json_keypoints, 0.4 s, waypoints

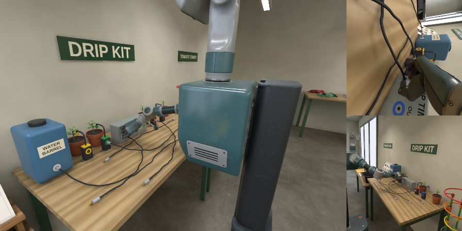R 668 -219 42, 67 2 -74, -7 100 -4, 7, tips 17 31 107, 18 63 108, 6 43 74, -10 40 66, -21 39 59. Base. Camera -75 457 513, 48 -82 -31, -86 -51 2
{"arm": {"points": [587.8, -221.2, 131.3, 669.4, -232.3, 43.0, 667.5, -205.2, 42.0], "thumb": [17.3, 30.9, 106.6], "index": [17.7, 63.1, 107.5], "middle": [6.2, 43.3, 74.2], "ring": [-10.1, 40.1, 66.0], "little": [-21.5, 39.3, 59.4]}, "base": [0.0, 0.0, 0.000]}

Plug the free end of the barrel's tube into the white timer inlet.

{"arm": {"points": [587.8, -225.5, 128.5, 668.5, -227.2, 39.0, 667.0, -205.3, 39.9], "thumb": [17.8, 35.0, 104.8], "index": [18.6, 57.0, 105.8], "middle": [6.6, 43.5, 73.6], "ring": [-10.2, 40.1, 65.0], "little": [-21.2, 39.4, 59.4]}, "base": [-0.1, 0.0, 0.000]}
